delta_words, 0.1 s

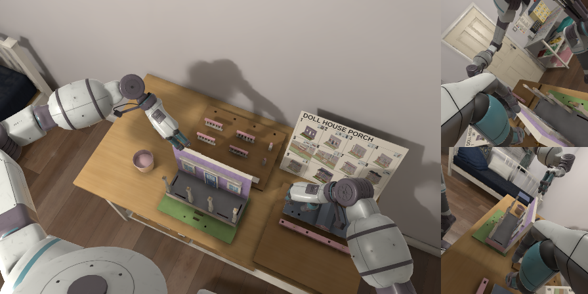R 266 1177 368, 0 100 0, -90 0 43, 11, tips 22 36 153, 23 80 155, 9 55 93. L -150 1110 586, 37 93 1, -62 24 75, 29, tips 21 -32 154, 34 -82 155, 9 -82 155. Base. Camera 1441, 0 89 45, 100 0 0

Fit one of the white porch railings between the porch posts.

R right 0 close 1t500500500i500500500m500500500 L right 39 down 2 away 25 tipnear 3 ccw 10 close 9t500495499i500503500m500501499 B500500500
